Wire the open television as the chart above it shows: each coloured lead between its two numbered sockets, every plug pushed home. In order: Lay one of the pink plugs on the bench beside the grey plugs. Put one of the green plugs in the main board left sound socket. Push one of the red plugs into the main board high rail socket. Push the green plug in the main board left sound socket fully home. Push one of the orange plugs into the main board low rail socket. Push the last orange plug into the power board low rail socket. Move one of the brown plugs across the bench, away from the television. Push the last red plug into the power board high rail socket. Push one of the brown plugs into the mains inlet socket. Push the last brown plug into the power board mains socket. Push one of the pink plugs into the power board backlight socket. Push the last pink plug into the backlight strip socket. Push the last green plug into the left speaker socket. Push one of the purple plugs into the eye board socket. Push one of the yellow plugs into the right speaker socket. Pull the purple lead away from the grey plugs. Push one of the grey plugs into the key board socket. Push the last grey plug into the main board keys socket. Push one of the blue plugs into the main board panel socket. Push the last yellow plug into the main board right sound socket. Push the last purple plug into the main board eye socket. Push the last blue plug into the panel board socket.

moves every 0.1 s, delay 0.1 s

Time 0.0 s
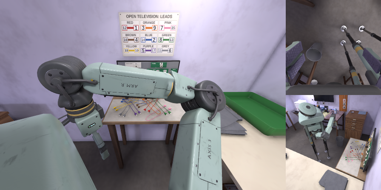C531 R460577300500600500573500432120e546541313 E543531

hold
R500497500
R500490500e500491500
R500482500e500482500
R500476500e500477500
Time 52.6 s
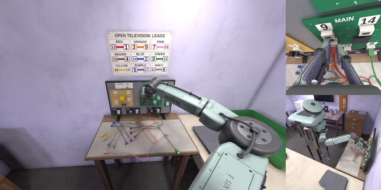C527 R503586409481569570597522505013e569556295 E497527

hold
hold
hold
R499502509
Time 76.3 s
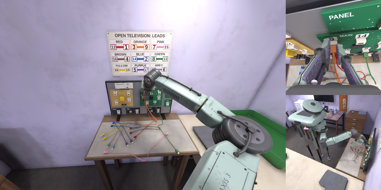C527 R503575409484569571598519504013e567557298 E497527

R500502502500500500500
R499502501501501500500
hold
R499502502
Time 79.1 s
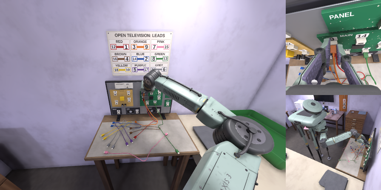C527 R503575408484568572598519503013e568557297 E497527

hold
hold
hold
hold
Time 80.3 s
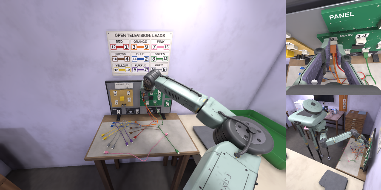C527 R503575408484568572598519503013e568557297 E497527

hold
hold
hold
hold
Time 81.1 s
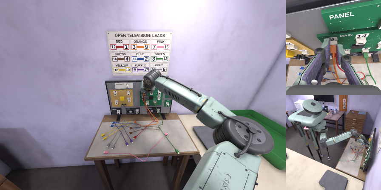C527 R503575408484568572598519503013e568557297 E497527

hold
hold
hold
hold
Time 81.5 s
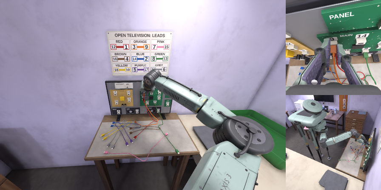C527 R503575408484568572598519503013e568557297 E497527

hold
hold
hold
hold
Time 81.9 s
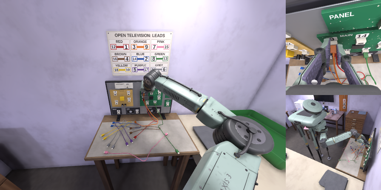C527 R503575408484568572598519503013e568557297 E497527

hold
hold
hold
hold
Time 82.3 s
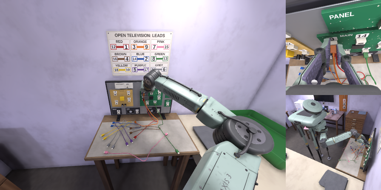C527 R503575408484568572598519503013e568557297 E497527

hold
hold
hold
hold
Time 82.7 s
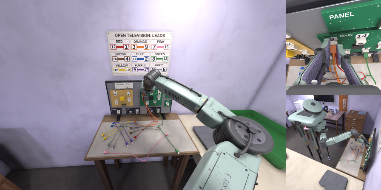C527 R503575408484568572598519503013e568557297 E497527

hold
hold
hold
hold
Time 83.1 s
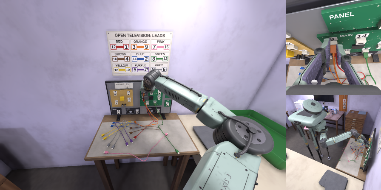C527 R503575408484568572598519503013e568557297 E497527

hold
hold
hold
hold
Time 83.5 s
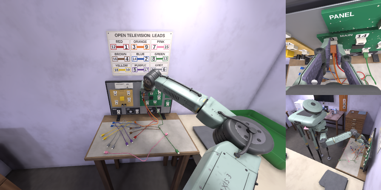C527 R503575408484568572598519503013e568557297 E497527

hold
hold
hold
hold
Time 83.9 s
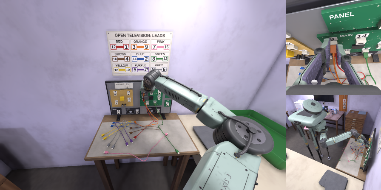C527 R503575408484568572598519503013e568557297 E497527

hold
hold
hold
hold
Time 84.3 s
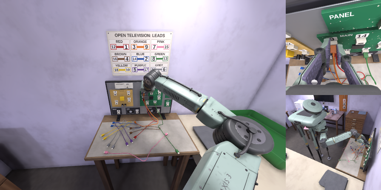C527 R503575408484568572598519503013e568557297 E497527

R500501501
hold
hold
hold
R500500500
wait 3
R500500500500500500510
R500500500500500500509
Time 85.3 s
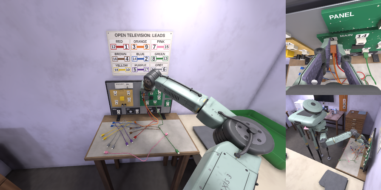C527 R503575408484568572598519503013e568557297 E497527

hold
hold
hold
R500500496
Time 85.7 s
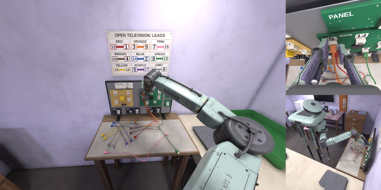C527 R503575408484568572598519503022e568557297 E497527

R500500489501500501500
R500498476
R500496465e514495476
R497497456e514492472
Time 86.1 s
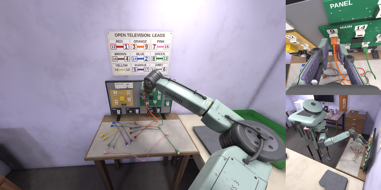C527 R503574401484567572598520503022e570557293 E497527

R493500452499499500500e514495472
R488508456498497499500e511500479
R482518462497494498500e507503488
R474530473496491497500e503507500
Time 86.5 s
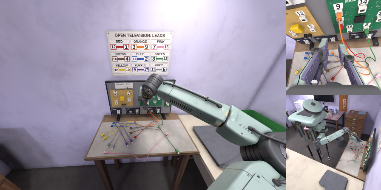C527 R499576382482568571598519506022e576555282 E497527

R470539482495489497500e499511510
R472543492495487496500e497515516
R477545500495487496500e495517519
R485546512495487496500e494520521
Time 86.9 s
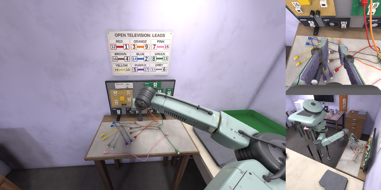C527 R488592376475573564597515521022e576560284 E497527

R492545522496487496500e493523522
R497543528496488496500e492523522
R499539527497490496500e491520520
R500530522498492497500
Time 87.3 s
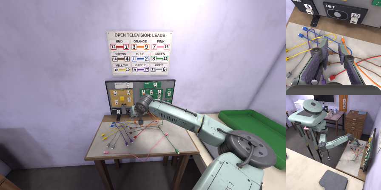C527 R484611385469578554592511537022e573568294 E497527

R501519514499495498500
R501508506
hold
hold
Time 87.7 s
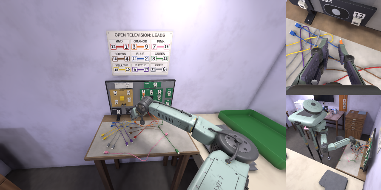C527 R484618390468580550590509543022e571574299 E497527

hold
R502501505502497502500
R504504509504495506500
R506509514505493510500
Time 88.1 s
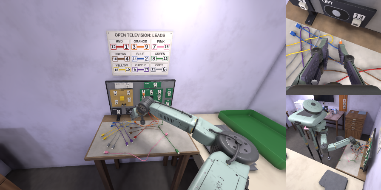C527 R485618392465578551589510545022e571575298 E497527

R507511517505491512500
R506511514504493510500
R504508508503496506500
R501504503
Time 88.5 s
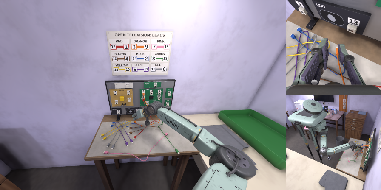C527 R487622397449569551581520555022e574589295 E497527

R501501501501500501500
hold
hold
hold
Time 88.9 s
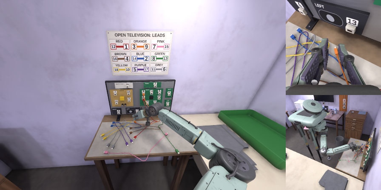C527 R488623398447567552581520556022e574592294 E497527

hold
hold
hold
R499507502500493500496e496504505
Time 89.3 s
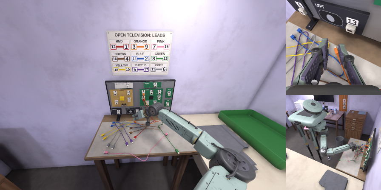C527 R488623398447567552581520556022e574592295 E497527

R498514504499487500500
R498520504499485500500
R498521504499486499500
R498517503500491499500
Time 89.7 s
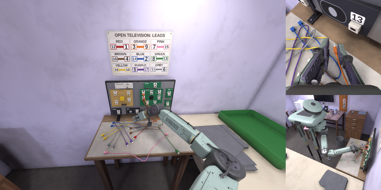C527 R487629399439568541570521569018e572597297 E497527

R499512502
R499506500
hold
hold
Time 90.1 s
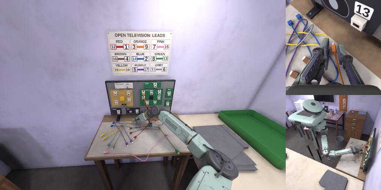C527 R486634400437568538566520572018e570601299 E497527

hold
R501499500500500500482
hold
R500500500
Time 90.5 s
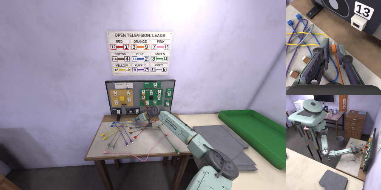C527 R487633400438568538566520572015e570601299 E497527

hold
hold
hold
R501499499
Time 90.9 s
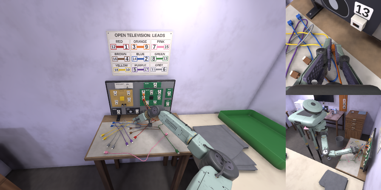C527 R487633400438568538566520572007e570601299 E497527

R505493496
R510485492e509492490
R513481489e510490489
R513482489e510491488
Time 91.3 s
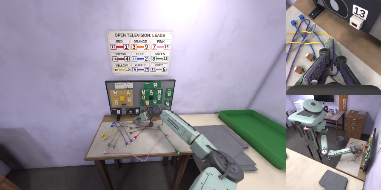C527 R489629397438568538566520572000e571600297 E497527

R508489493
hold
hold
R500500500
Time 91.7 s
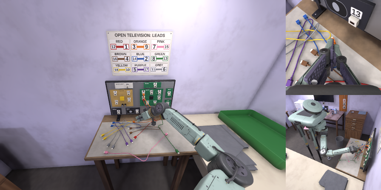C527 R492625395438568538566520572000e574597294 E497527

hold
hold
hold
hold
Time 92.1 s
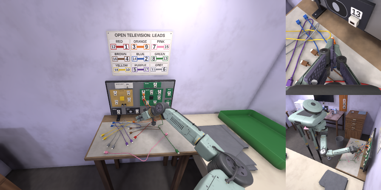C527 R492625395438568538566520572000e574597294 E497527

R500500500500500500522
hold
hold
hold
hold
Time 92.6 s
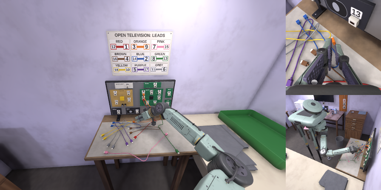C527 R492625395438568538566520572010e574597294 E497527

hold
R499499500500501499500
R496496498501503497500
R490493496500507493500
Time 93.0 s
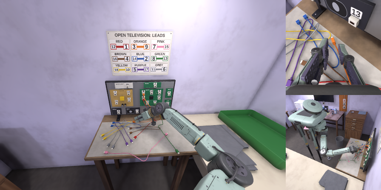C527 R492625395438569538567520572022e574597294 E497527

R483491494500512487500
R477492493499516482500
R475493492498519481500
R479494493498518484500e472448525
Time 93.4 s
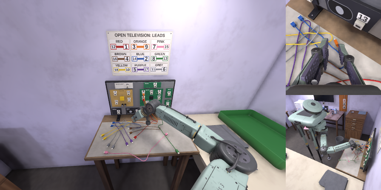C527 R486622393458578546579507560022e572581298 E497527

R484495495499513488500
R491497498499508493500
hold
R500500500
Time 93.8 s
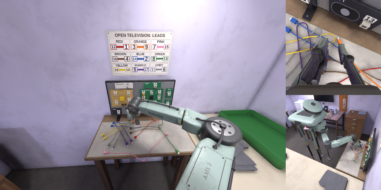C527 R479620391482584551590493544022e563565306 E497527

hold
hold
hold
hold
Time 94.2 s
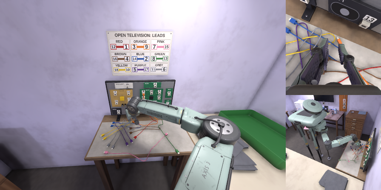C527 R479620391483584551590493543022e562565306 E497527

hold
hold
hold
hold
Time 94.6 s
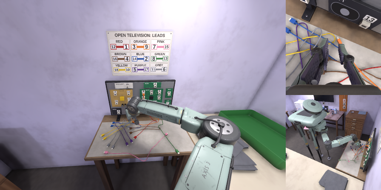C527 R479620391482584551590493543022e562565306 E497527

hold
hold
R500501503498496499524
R501501507496491499500
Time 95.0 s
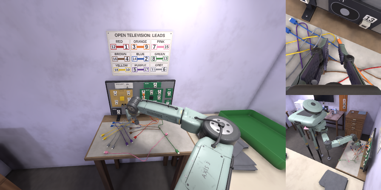C527 R479620391482584551590493543022e562565306 E497527

R501501514493484497500
R502502519490478495500
R502505520490476494500
R501507517492478495500
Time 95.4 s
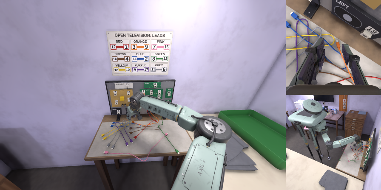C527 R479621396477590537578494562043e559568311 E497527

R500507511495485496500e484504513
R500506506497492497500
R501503503499497499500
R501501501500499500500
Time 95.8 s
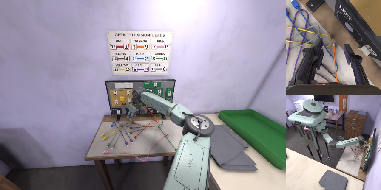C527 R479623401475594523562497579046e552571317 E497527

R501500500
R500500500
R500501500501500500472
R501506500
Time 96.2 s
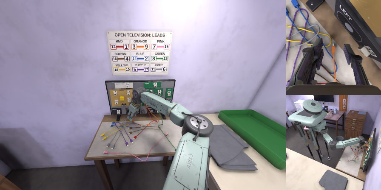C527 R480623401475594523561497579046e552571317 E497527

R503513498500501500500
R504518497500502500500
R504520497
R503516498
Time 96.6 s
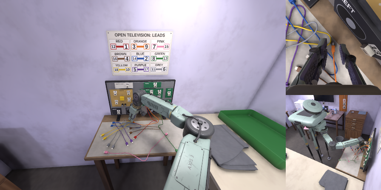C527 R481628401475594524562497578023e553574316 E497527

R502511499
hold
hold
R500500500
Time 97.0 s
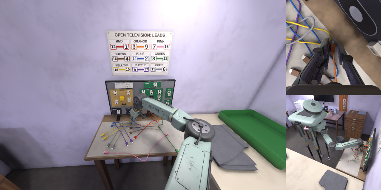C527 R481633400475594524562497578018e554576316 E497527

R500501500500500499482
hold
hold
hold
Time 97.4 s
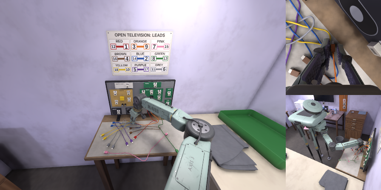C527 R481633400476594524562496578012e554576316 E497527

hold
hold
R503495497e503494497
R509488493e509489491
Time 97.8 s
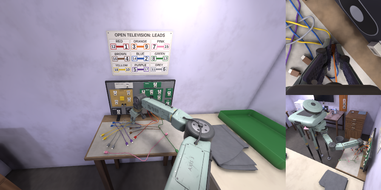C527 R481633400476594524562496578008e554576316 E497527

R513482490
R514481489
R510486492
R505493496
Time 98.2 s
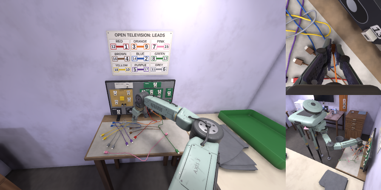C527 R486627396476594524562496578008e558572312 E497527

R501498499500500500500
hold
hold
hold
R499495496500499500500
